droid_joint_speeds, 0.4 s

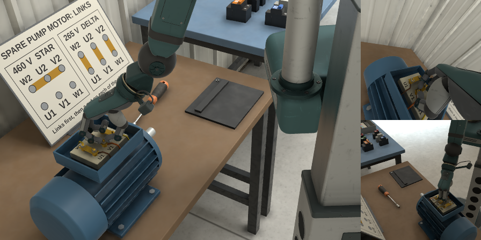R joints -93 44 115 -22 9, 12 559 203, -10 11 -99, 8 99 10, 0, tips 14 36 106, 22 55 108, 6 43 72. Torso joints 774. Base. Camera -720 336 868, 77 5 -64, 1 -100 -6

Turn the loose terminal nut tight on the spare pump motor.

[0.00, 0.00, 0.00, 0.00, 0.00, 1.00, 0.002, -0.014, 0.004, -0.006, 0.015, 0.005, 0.000, 0.000, 0.000, 0.000, 0.000, 0.000, 0.000]
